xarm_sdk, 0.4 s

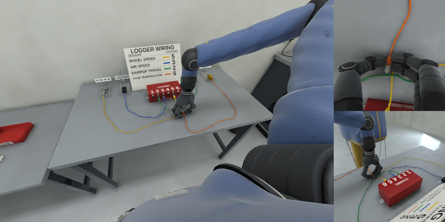R 546 -320 852, 0 0 -100, -1 100 0, 9, tips 0 -18 159, 15 14 160, -15 14 160. Camera 127 -36 1435, 62 -25 -74, -38 -93 0
arm.set_servo_cartesian([545.7, -320.2, 852.2, 180.0, -0.1, -179.3])
arm.set_gripper_position(52)
arm.move_thumb(0.0, -18.0, 158.7)
arm.move_index(15.2, 13.6, 160.3)
arm.move_middle(-15.2, 14.0, 160.2)

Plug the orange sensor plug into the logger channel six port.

arm.set_servo_cartesian([543.9, -320.9, 852.5, 180.1, -0.2, -179.3])
arm.set_gripper_position(0)
arm.move_thumb(0.0, -8.9, 154.2)
arm.move_index(15.2, 6.6, 156.7)
arm.move_middle(-15.2, 7.0, 156.6)
